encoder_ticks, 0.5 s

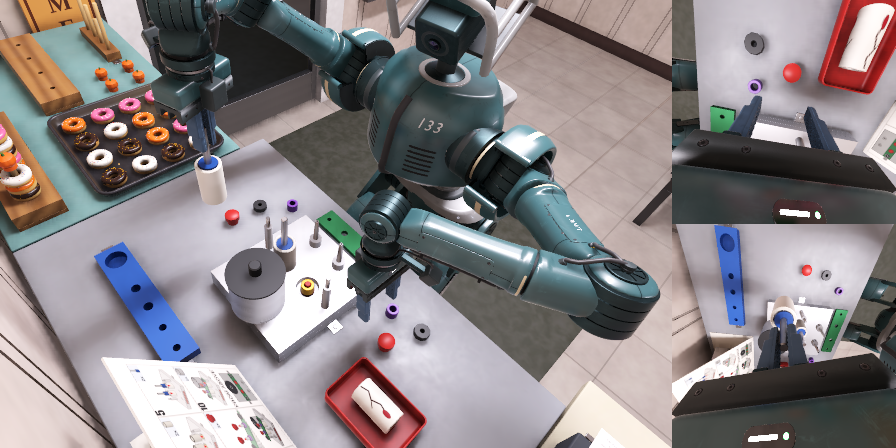R joints 128 15 -100 59 -57 109 -64, 495 -94 317, 0 0 -100, -93 -36 0, 11. L joints 116 51 -106 123 -76 93 -18, 363 213 97, -1 14 -99, 100 4 0, 60. Torso joints 259. Base. Camera 716 426 771, -46 -45 -76, -76 64 8
3507,2214,909,2725,1394,3283,1317,11,3369,2625,846,3449,1182,3109,1840,60,259,0,0,2048

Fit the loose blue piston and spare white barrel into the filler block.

3533,2059,963,2667,1443,3290,1441,0,3359,2562,889,3535,1222,3053,1988,60,259,0,0,2048
